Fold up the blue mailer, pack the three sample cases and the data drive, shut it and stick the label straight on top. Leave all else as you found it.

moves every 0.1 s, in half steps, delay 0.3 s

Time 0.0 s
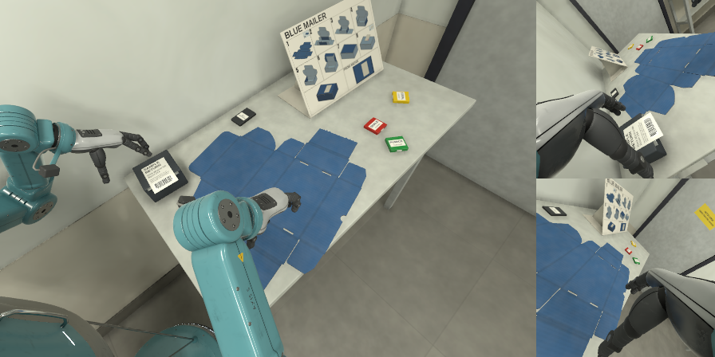C554 R489623307500600500571500570096t515488623i521606624m504606625e487608226 L397621351500600500429500430096t515512623i521394624m504394625e333628332

hold
R500492500e492502502 L500494500e495490502
R498478499e478500506 L500478500e484468505
R498462499e468490508 L498462499e478446506
R498454499e466482509 L498454499e477438506
R500458500e466480509 L500456500e478438504
R502470501e468486508 L502468501e476448503
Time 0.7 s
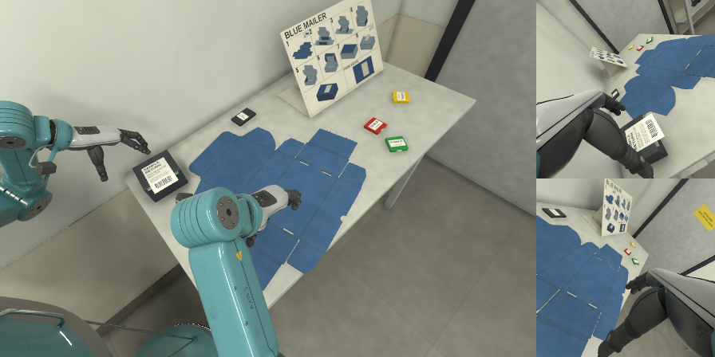C554 R489621307500600500571500570096t515488623i521606624m504606625e485608227 L397619351500600500429500430096t515512623i521394624m504394625e332625333

Re473500508 L498484504e478464504
R494492503e508492498 L499502502
hold
R499492502
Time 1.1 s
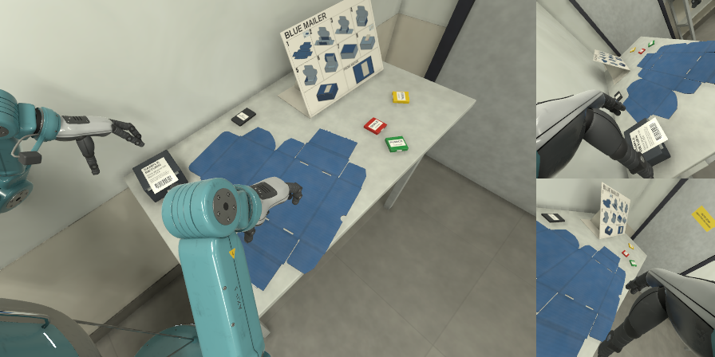C554 R489615306499600500571501570096t515488623i521606624m504606625e478605229 L397612350500600500429500430096t515512623i521394624m504394625e328614334

hold
hold
B500499501
B500495504
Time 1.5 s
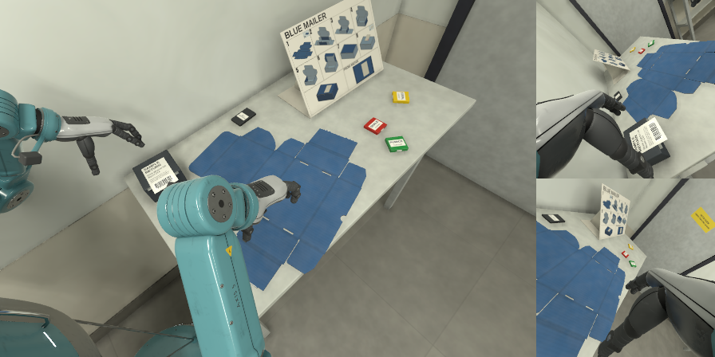C554 R489613306500600500571500570096t515488623i521606624m504606625e479604229 L397611350500600500429500430096t515512623i521394624m504394625e328614334

L499500502 B501489511
B501483518
B501477524
B502470529
B503465535
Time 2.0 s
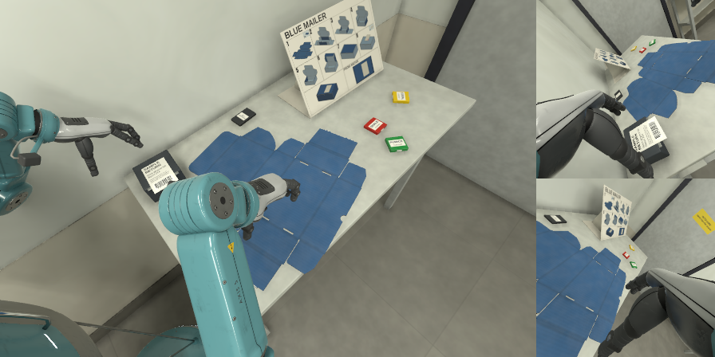C554 R489613308500600500570500572096t515488623i521606624m504606625e481604229 L396612349500600500431500428096t515512623i521394624m504394625e328614332

B504460541
B504455546
B504450551
B505446556
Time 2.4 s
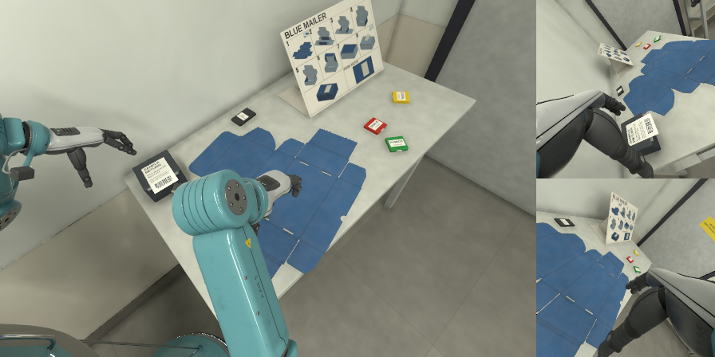C554 R491613309500600500562500578096t515488623i521606624m504606625e489604230 L395611342500600500438500421096t515512623i521394624m504394625e329614319

B506442560
B507439563
B507436565
B507434568
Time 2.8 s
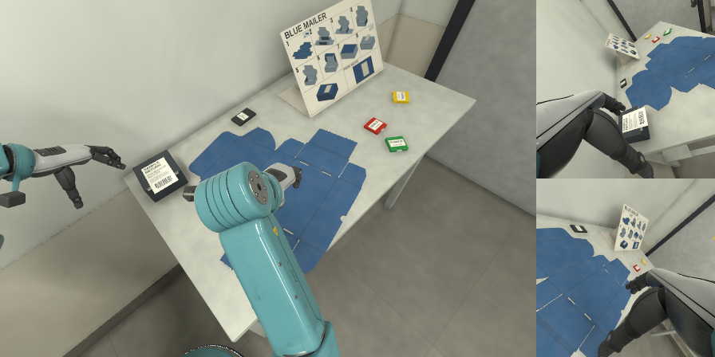C554 R493613313500600500548500587096t515488623i521606624m504606625e504604235 L393611329501600500452500412096t515512623i521394624m504394625e331614297

B508432570
B508431571
B508430572
B509430573
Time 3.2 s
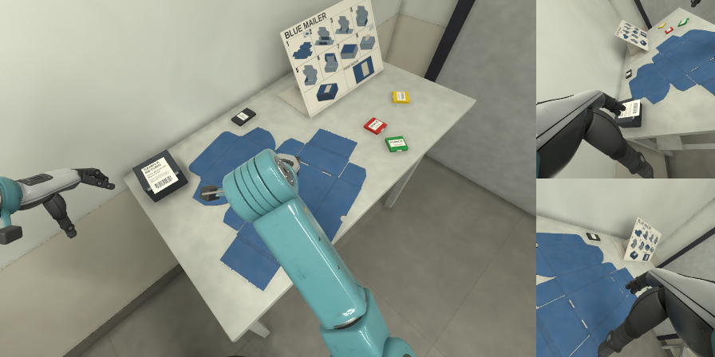C554 R496613318500600500529500596096t515488623i521606624m504606625e522604244 L394611313501600500471500404096t515512623i521394624m504394625e340614269

B509430572
B508431571
B507432570
B507434568
